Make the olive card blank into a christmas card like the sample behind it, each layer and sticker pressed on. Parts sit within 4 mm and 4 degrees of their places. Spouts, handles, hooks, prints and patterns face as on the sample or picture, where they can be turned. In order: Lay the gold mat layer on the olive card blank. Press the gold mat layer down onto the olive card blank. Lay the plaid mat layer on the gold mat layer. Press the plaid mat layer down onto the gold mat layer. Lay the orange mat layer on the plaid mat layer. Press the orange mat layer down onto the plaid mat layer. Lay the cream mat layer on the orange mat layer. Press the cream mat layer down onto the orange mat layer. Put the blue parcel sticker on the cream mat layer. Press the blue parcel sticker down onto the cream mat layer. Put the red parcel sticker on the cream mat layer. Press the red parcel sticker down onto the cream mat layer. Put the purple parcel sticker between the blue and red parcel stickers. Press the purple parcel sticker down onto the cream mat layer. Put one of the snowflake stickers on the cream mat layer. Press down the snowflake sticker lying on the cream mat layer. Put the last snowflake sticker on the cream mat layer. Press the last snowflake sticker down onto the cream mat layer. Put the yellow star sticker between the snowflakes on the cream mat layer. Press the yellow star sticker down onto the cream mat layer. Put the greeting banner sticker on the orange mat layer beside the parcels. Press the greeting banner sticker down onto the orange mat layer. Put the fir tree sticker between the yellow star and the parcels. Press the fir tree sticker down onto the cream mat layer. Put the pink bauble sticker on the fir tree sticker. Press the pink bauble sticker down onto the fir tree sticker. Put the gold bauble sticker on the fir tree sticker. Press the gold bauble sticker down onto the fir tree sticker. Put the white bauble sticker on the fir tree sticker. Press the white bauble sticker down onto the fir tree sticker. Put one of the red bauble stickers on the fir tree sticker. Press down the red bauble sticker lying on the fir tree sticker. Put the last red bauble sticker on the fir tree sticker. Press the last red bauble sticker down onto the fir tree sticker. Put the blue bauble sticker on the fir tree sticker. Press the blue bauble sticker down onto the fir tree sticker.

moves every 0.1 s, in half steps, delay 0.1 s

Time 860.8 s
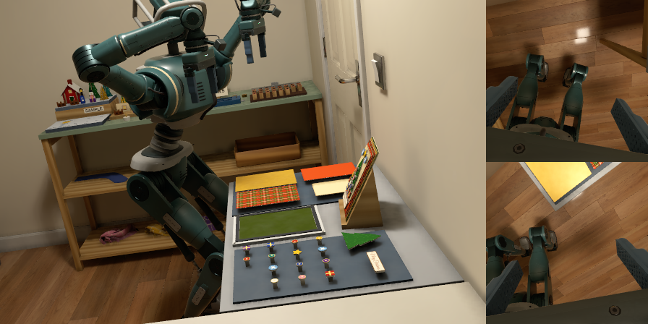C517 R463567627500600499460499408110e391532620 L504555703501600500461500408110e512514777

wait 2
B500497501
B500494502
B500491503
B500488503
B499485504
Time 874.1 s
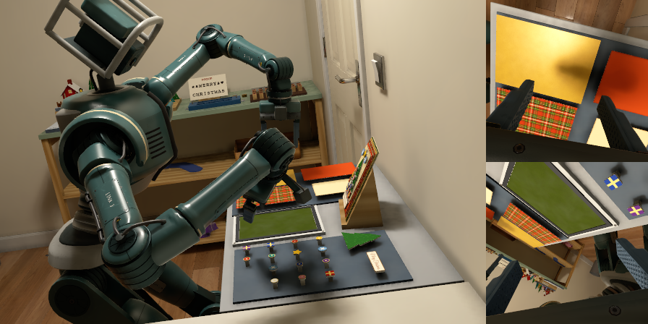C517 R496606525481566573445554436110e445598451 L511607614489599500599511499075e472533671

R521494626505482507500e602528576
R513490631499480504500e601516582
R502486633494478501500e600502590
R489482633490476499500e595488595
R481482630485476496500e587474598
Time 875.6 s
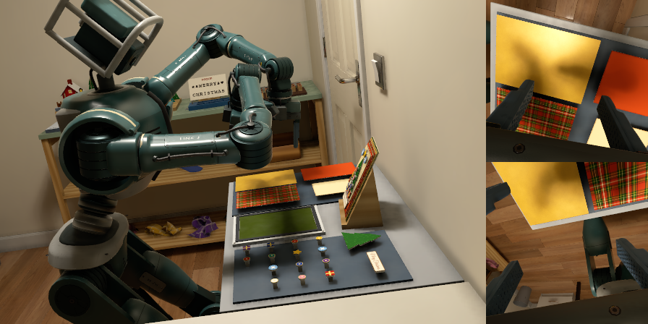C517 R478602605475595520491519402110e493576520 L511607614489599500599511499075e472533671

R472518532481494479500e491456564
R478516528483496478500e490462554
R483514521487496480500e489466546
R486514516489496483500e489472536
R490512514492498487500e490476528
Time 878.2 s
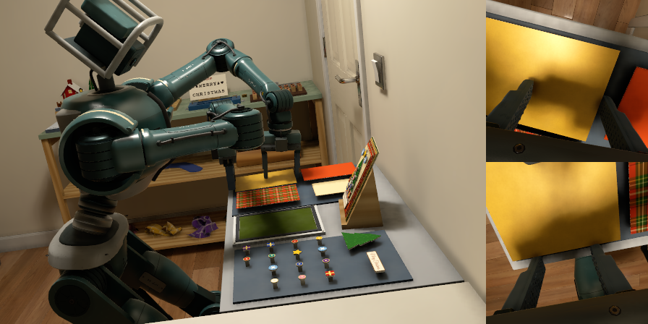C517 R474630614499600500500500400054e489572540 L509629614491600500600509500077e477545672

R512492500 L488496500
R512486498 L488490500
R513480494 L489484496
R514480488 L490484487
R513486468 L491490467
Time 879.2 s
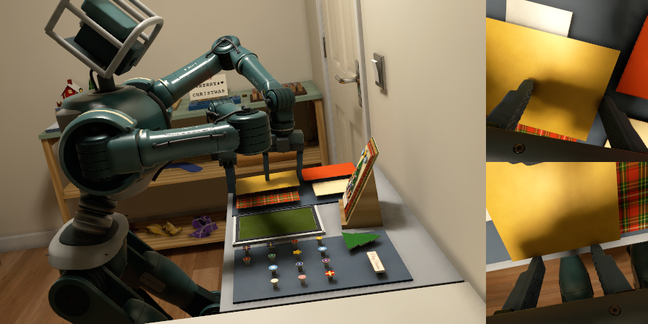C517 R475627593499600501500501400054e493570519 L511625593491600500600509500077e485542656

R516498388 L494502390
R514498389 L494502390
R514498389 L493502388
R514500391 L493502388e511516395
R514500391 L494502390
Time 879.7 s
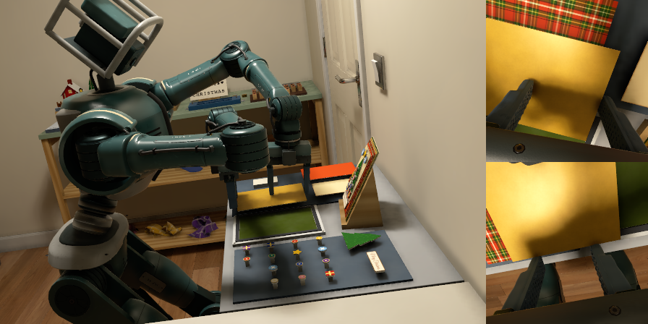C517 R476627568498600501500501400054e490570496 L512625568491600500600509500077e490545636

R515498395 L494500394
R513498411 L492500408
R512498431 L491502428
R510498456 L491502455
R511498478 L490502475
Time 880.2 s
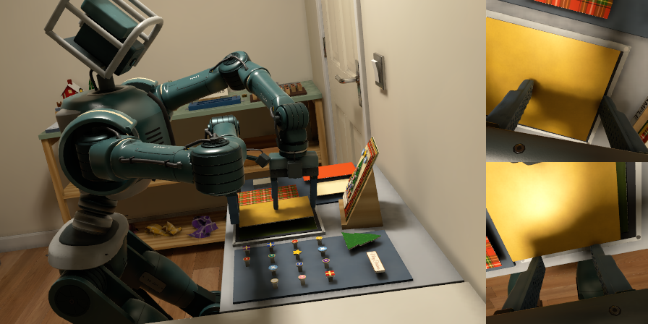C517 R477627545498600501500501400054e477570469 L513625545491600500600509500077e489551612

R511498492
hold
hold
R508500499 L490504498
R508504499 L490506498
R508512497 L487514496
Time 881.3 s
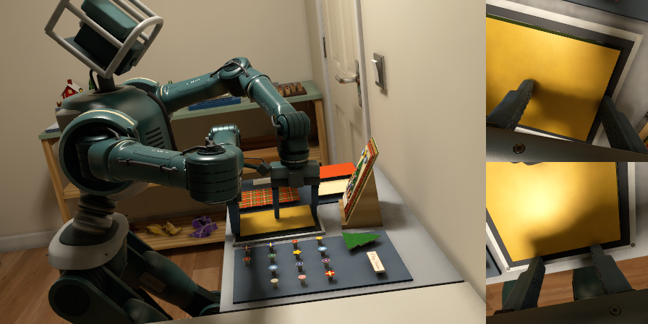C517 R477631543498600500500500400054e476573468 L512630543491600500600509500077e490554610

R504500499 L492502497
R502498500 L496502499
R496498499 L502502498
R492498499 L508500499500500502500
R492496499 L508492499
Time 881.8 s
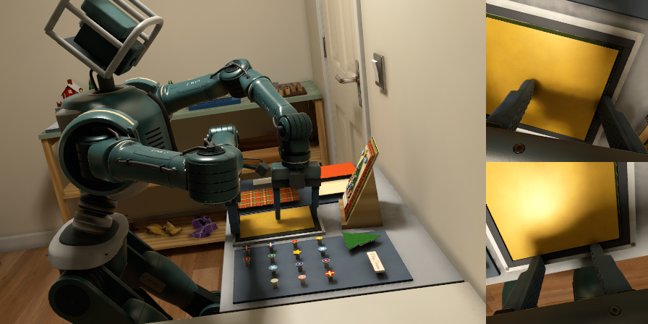C517 R477631543500600500499500400054e476573468 L513630543489599500599511499075e490555610

R500492500 L504482499
R514492500 L501466504
R530496500 L500458514
R555498500 L496466543
R569500500 L494478572
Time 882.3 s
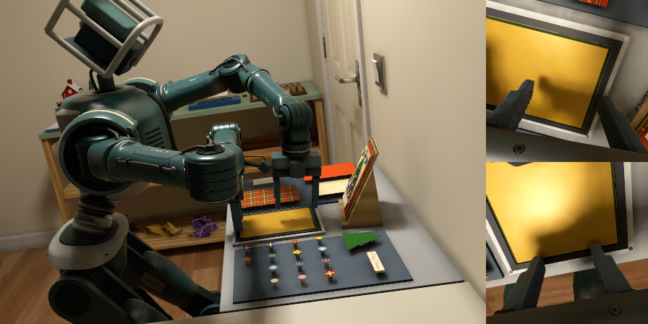C517 R482630543500600500499500400054e476572468 L513622547489599500599511499075e490550614

R557500502500498498500 L494482596e503460590
R531502502 L492484608
R510506501 L490484611
R502514500 L490484607
R500516500 L493486588
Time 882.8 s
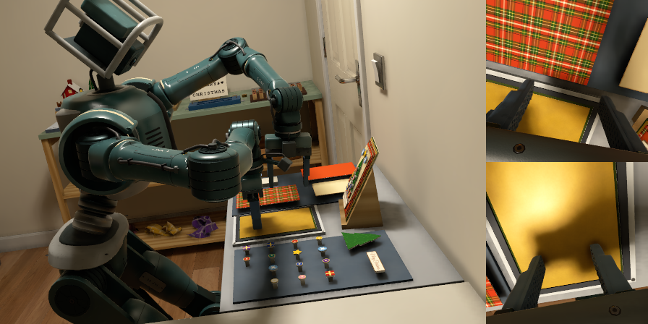C517 R490631543500600500500500400054e477572469 L511619571490599499599510499075e489543635

R500512500 L495492563
L499496533
R500510500 L500500512
hold
L502500500
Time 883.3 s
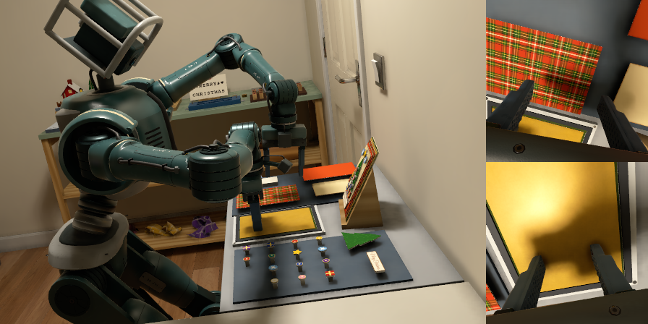C517 R490631543501600499500499400054e477573469 L510617583490599500599510499075e487540648

hold
R500510500
R500508500
R500500500
R500488500
R500468502e500478498
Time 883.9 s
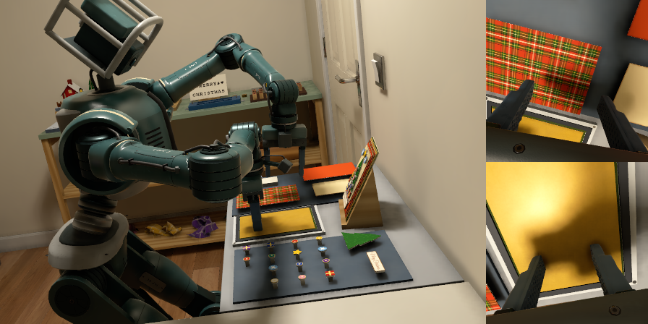C517 R490631543500600500500500400054e477572469 L511617582489599500599511500075e487541648

R497456507
R488464526
R477478552 L500500500
R465484578500500502500
R457484593
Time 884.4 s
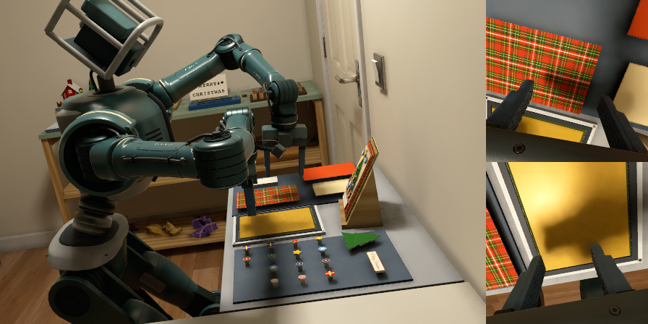C517 R486623553500600500500500400054e482568477 L511617582490599500599510500075e487541648

R454484600
R454484602
R458484597500500500500
R462486586
R474490558
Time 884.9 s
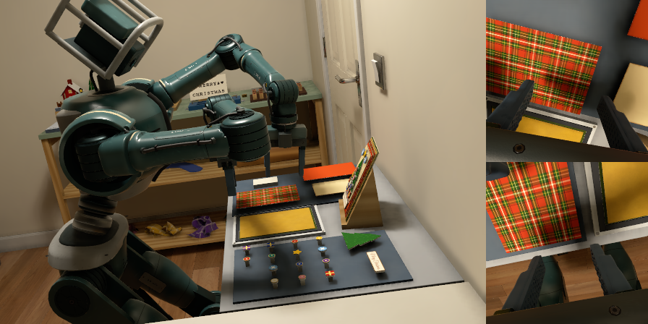C517 R475619576500600500500500400054e491566500 L511617582489599500599511500075e487541648

R486494530
R495498509
hold
hold
R500508500 L500508500
R502518500 L498518500e503502495
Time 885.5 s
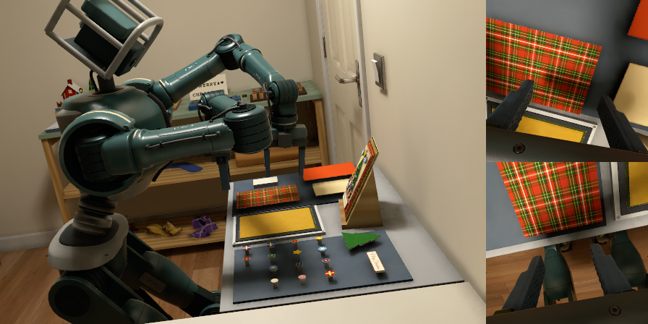C517 R472618582500600500500500400054e493565509 L511617582490599500599510499075e487541648

R504540499 L496538501e507510493
R504554499 L496554499
R504552499 L496552501
R504536499 L498536500
R504518499 L496518501
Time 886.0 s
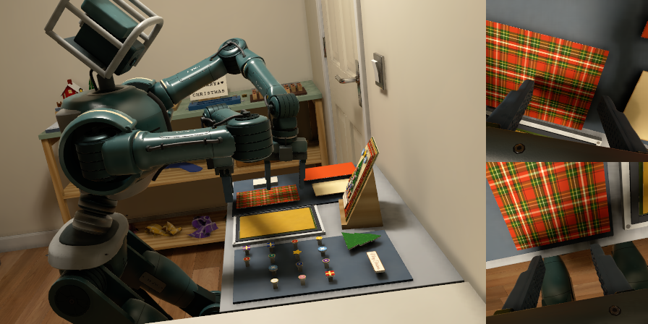C517 R473629582500600500500500400054e493571509 L510627582489599500599511499075e489545647

R508506499 L492506499
R512500500 L488500500
R514500500 L486498500
hold
R510498501 L490500499
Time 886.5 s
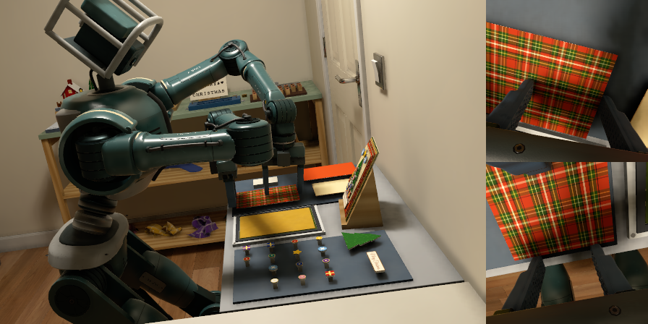C517 R475630582499600500500500400054e493572509 L508629583490600500600510500077e488545647

R510492501 L490496499
R510488501 L490490499
R510482499 L489484496
R511478490 L490482489
R512482472 L492488471
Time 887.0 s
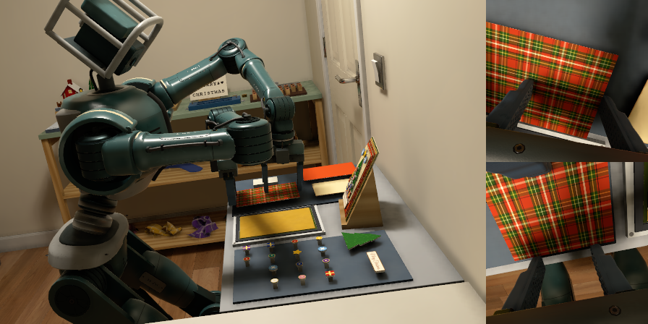C517 R475628582499600500500500400054e493570508 L508626582491600500600509500077e488543647

R515492451 L495496450
R517498425 L497502424
R518498406e473488399 L498502403e513514409
R517498394 L498502391
R517498394 L498500391
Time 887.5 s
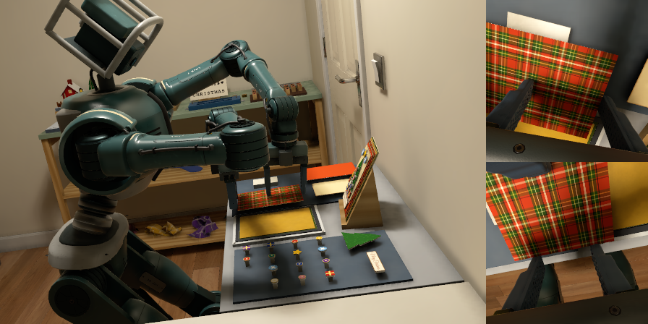C517 R477627565498600500500500400054e487569487 L510625565491600500600509500077e490546629

R516498403 L498502401
R514498417 L497502413
R512498444 L495502440
R511498468 L493500465
L492500485
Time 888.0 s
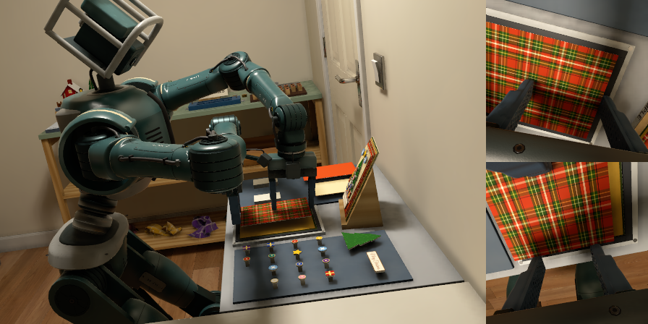C517 R478627544498600500500500400054e476569468 L512625545491600500600509500077e489551612

R507498495
L489502496
hold
R508498501
hold
R508500501 L490504498
R508502501 L490508498
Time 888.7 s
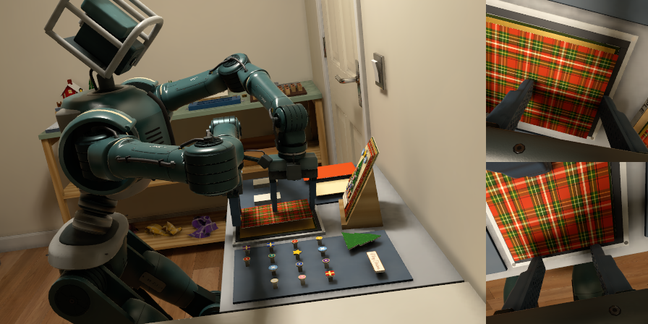C517 R478627543498600500500500400054e476569468 L512625544491600500600509500077e489551611

R508510499 L489516496
R506516499 L489522496
R506518499 L489524496
R508514501 L490520498
R508508501 L490512498
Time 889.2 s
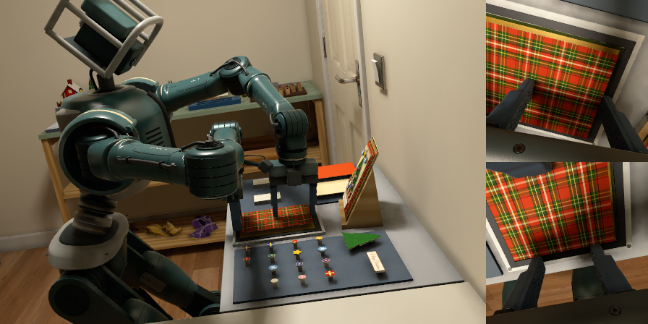C517 R478630543498600500500500400054e476571468 L511629543491600500600509500077e490554611

hold
R504500499 L493502497
R500498500 L497502496
R496498501 L502502498
R492498501 L506500499
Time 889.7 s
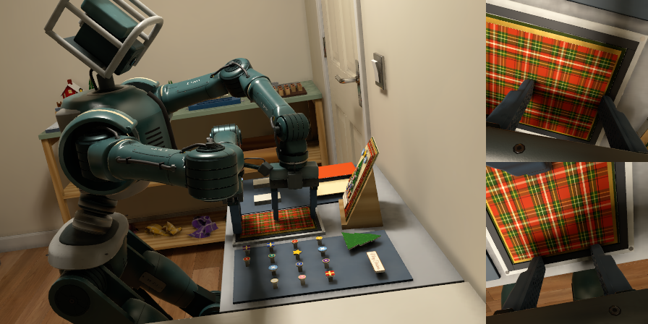C517 R478631543499600500500500400054e476571468 L512630543490600500600510500075e490555610

R492496501 L508492499
R498492500 L506482499
R512490500 L502468502
R526494500 L501460506
R551498501 L501468518
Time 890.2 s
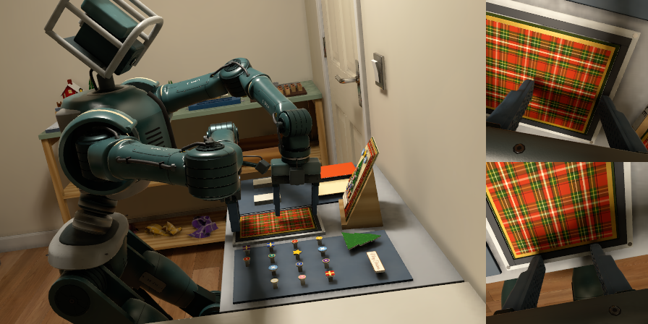C517 R479629543500600500500500400054e476570468 L513625543489599500599511499075e489552611

R565500502e507492507 L502482530
R553500502 L504490540
R529502502 L504492544e503480534
R510508501 L503494536
R504514499 L502496524
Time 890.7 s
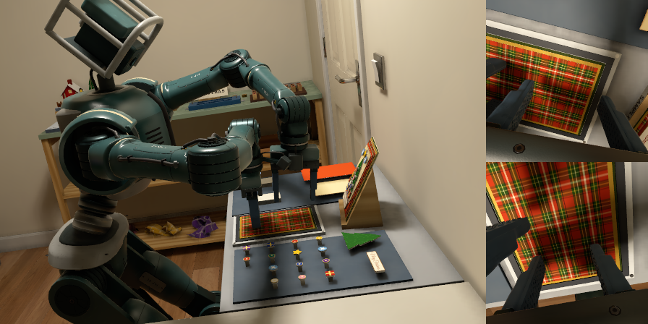C517 R490629543499600500500500400054e477570469 L513621551489599500599511500075e490548618

R500514500 L502498512
R500512500
hold
hold
R500510500502500500500
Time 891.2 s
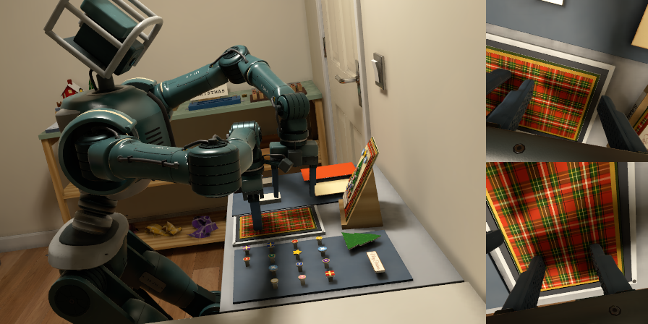C517 R490631543500600499500499400054e477570470 L514621554489599500599511499075e490547621

hold
hold
R500500500 L501500506500504500535
R500488500 L500500516500510500500
R500470500 L499498536500524498500
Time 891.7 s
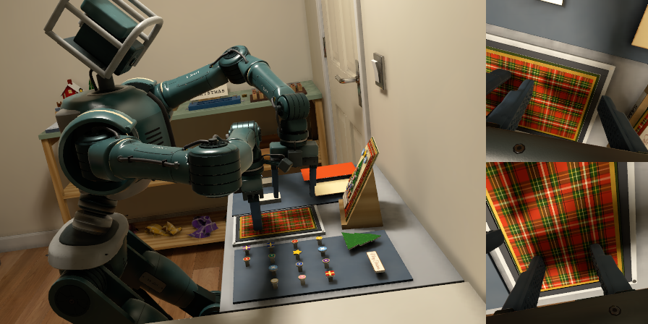C517 R490631543500600499500499400054e477570469 L513621555489599500599511499080e490547621

R500456500502500500540 L496496555500536498500
R500454500501500496540 L500496567500542498500
R500456500499498492540 L506498570500544498500
R502450500501498490540 L510498569499546496500
R506444499500498488539 L514498569499546496500
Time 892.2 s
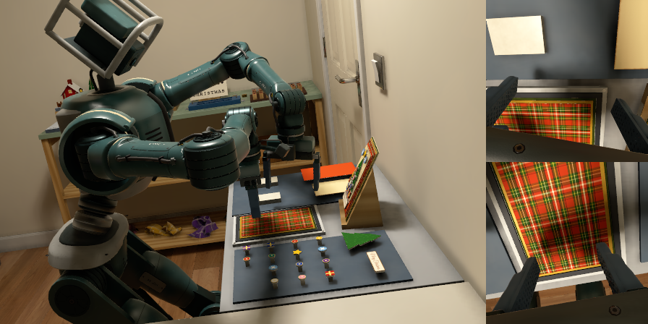C517 R490620543504600500501500400076e476564468 L514620570492600503593508465110e490545637

R510440497500498486500 L520498568498546498500
R512440496500498484500 L526498567498546498500
R514440496500498484500e491466495 L530498564498546498500
R518442495500498484500e489462496 L531498562500546498500
R521444493500498486500 L537498561498546498500
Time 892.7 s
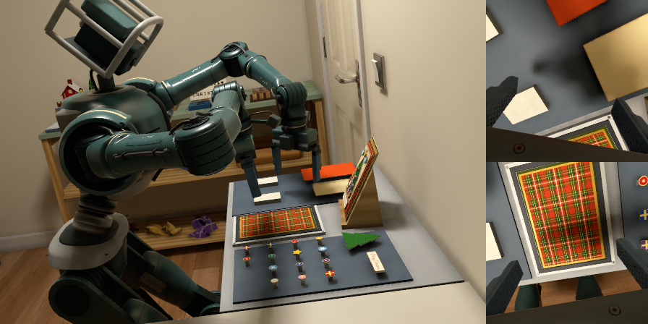C517 R493604542518598501502500400110e474556467 L520619588496600503571505430110e488547651

R525446492500500486500 L539500559498546498500
R529446492500500486500 L543498556498546498500e491506532
R533448491500498484500 L544498554498546498500
R537452488502498484500 L548498553498546498500
R541456488502498484500 L550500551498546498500
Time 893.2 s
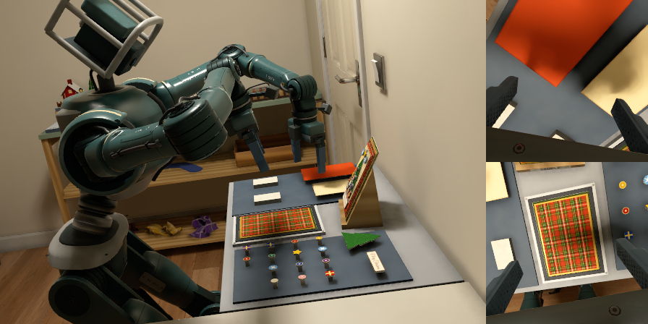C517 R499591540529596501503500400110e472551466 L530619601498600503540503408110e486549659

R543458488500498486500 L552498549498546498500
R543464488500498486500 L547498544498542498500
R533474491500498488500 L535500533498532498500
R521484493501500492500 L523500519498520500500
R510492497 L511500508500510500500
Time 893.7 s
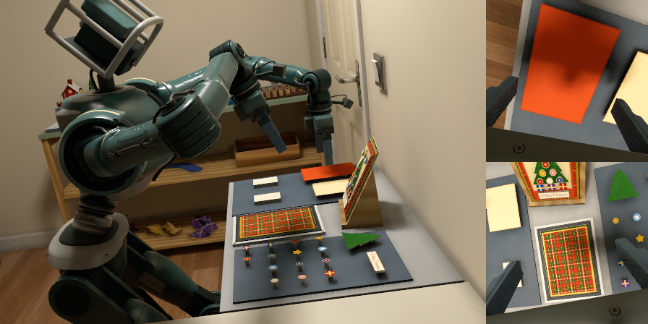C517 R509581537542591502505500400110e469549465 L542619614500600500502500400110e486554662

hold
hold
hold
hold
L500508500
L500520500
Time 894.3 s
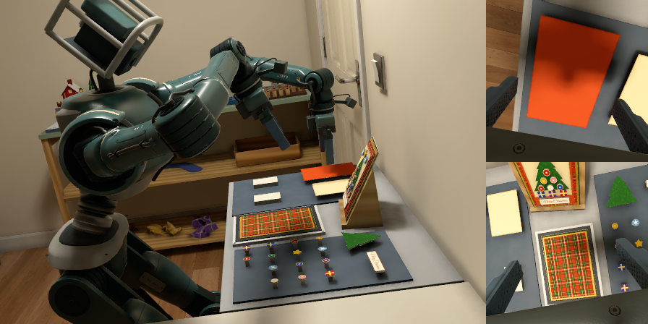C517 R510580537542591502505500400110e469549465 L543619614500600500500500400110e486554662

L500542500
L500554498
L500546498
L500528498
L500512500
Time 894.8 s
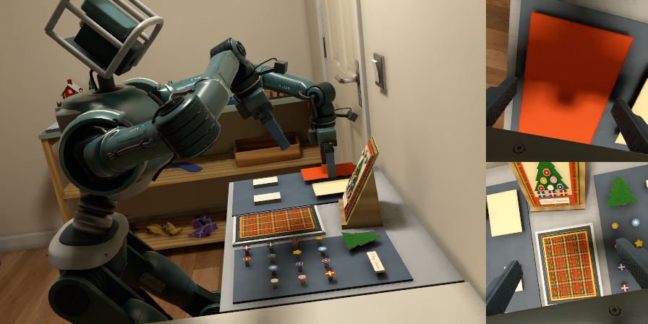C517 R510580537542591502505500400110e469549465 L543629614500600501500501400110e487559661

hold
hold
L500500500500500500484
hold
hold
hold
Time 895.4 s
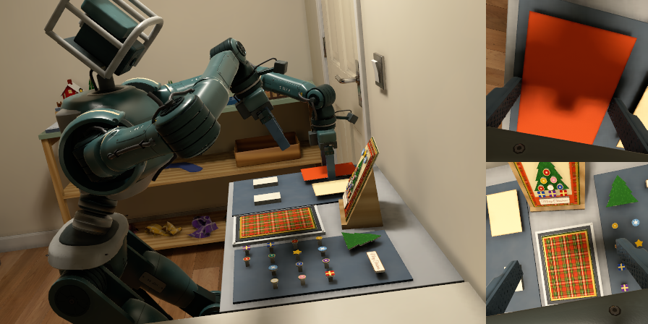C517 R510580537542591502505500400110e469549465 L543630614500600501500501400099e487559661

hold
hold
R497500496 L500496502
R492498487501500504500 L500488502
R477496467499500510500 L495480497
R457492442499500520500 L488476490
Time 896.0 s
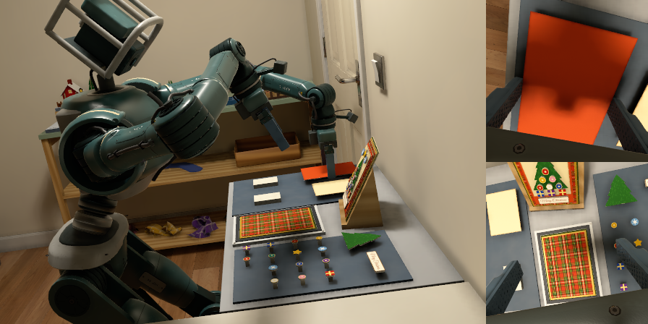C517 R509580535540591502505501400110e467550462 L543628614500600500500500400099e487558662

R442490422498500527500 L470480474e494478503
R434488413498500529500 L446488451e496476499
R432488411498500531500 L427496432e499480492
R434488409498500531500 L422500423e504484483
R439488414498498529500 L425500416498500502500e508486473
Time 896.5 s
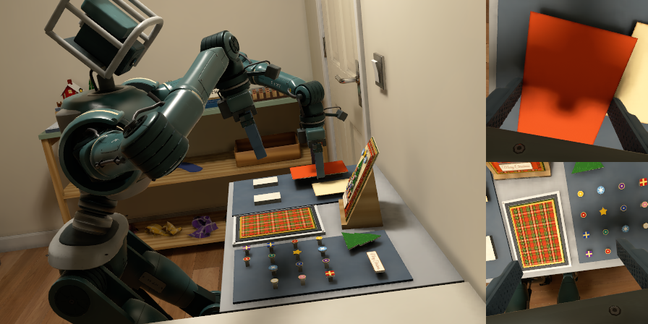C517 R495578517520598501505501400110e455552452 L533625605500600501500501400099e486554661

R444490423498500527500 L430498411
R457494444497500521500 L436500406
R477496469498500512500e476500489 L441500402
R492498489 L449500398
L454500398
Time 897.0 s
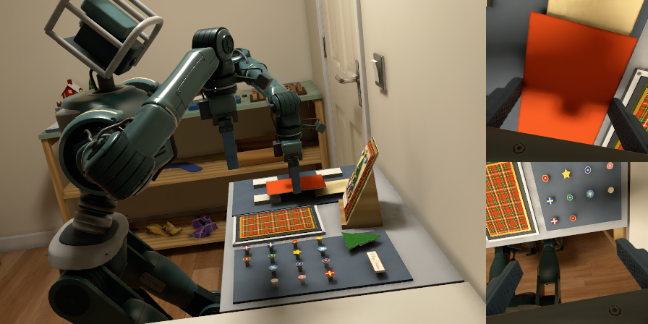C517 R483575500500600500505500400110e443555445 L514625579500600500500500400099e491551645

L463500398
L469500401e503498413
L478500422e500498429
L489498455
R500500500 L497500482
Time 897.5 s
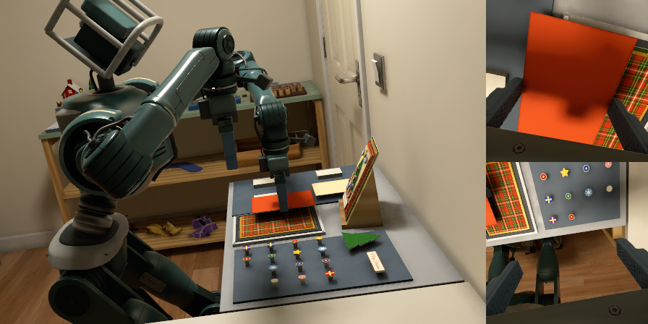C517 R483575500500600500505500400110e443555445 L506625555500600501500501400099e492551626

L499500494
hold
hold
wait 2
L497502492
L493506483
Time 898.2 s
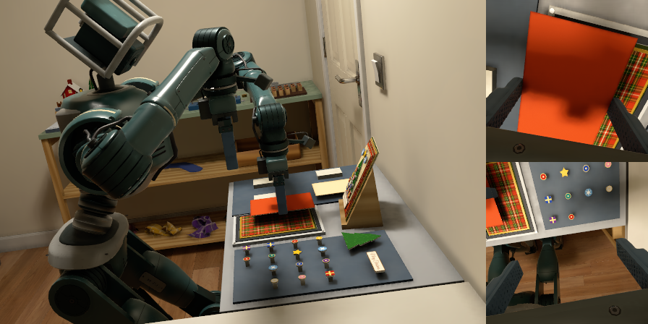C517 R483575500500600500505500400110e443555445 L506625554500600500500500400099e492552625

L485512464
L479514451
L479514457500500498500
L488512471
L494514487
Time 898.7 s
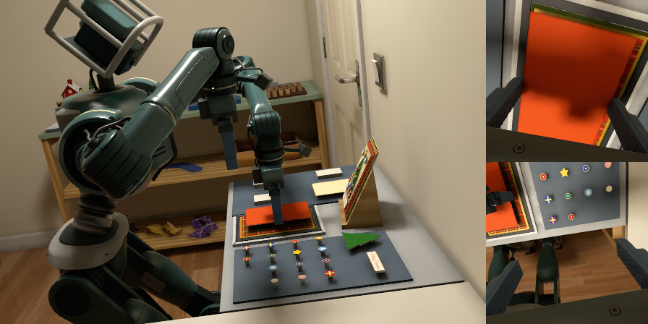C517 R483575500500600500505500400110e443555445 L501628544500600500500500400099e491554616

L497514496
L500510500
L500504500500500500510
L500502500500500500506
hold
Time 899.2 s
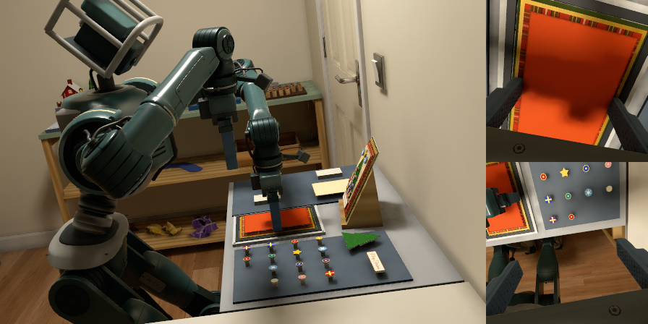C517 R483575500500600500505500400110e443555445 L501630543500600500500500400100e491555615

hold
L500498500
L500494500
L500490500
L500492500
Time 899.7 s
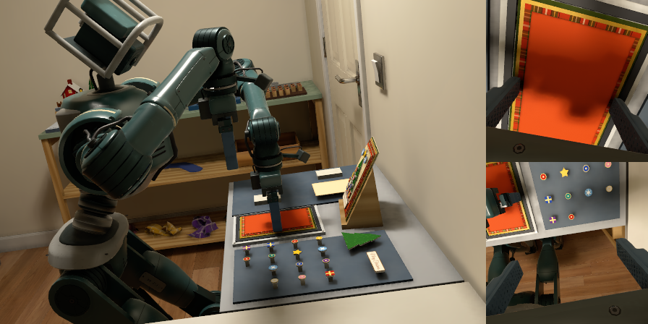C517 R483575500500600500505500400110e443555445 L501629543500600500500500400105e491555615

hold
L502498500
L502498500500500500471
hold
hold
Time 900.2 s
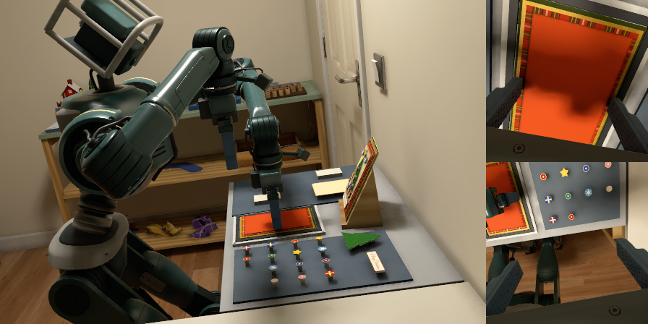C517 R483575500500600500505500400110e443555445 L501629543500600500500500400091e491555615

hold
hold
hold
L500504500
L500510500
L498514500
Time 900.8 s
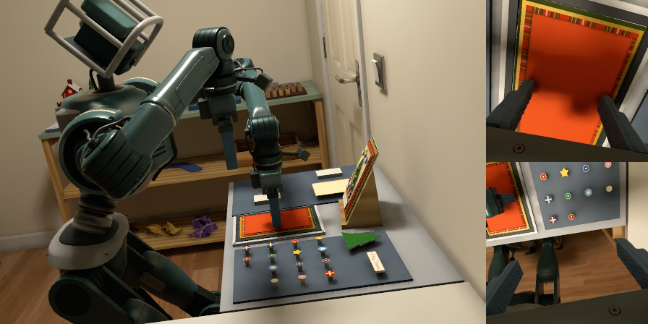C517 R483575500500600500505500400110e443555445 L501630543500600500500500400076e491555615

L498512500
L498510500
hold
L498510500500500502500
hold
hold
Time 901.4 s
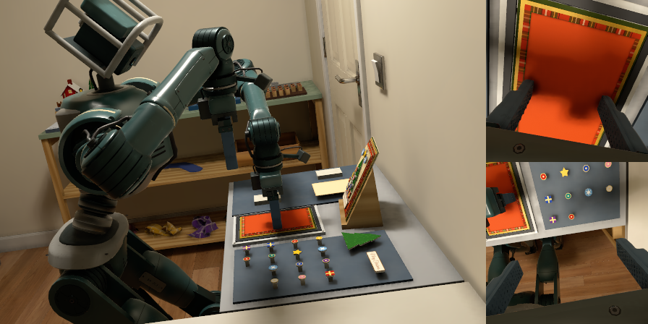C517 R483575500500600500505500400110e443555445 L501630543500600500500500400076e491556615

L498500500
L498490500
L500476502
L503464508500500500526
L508470529
L516484554
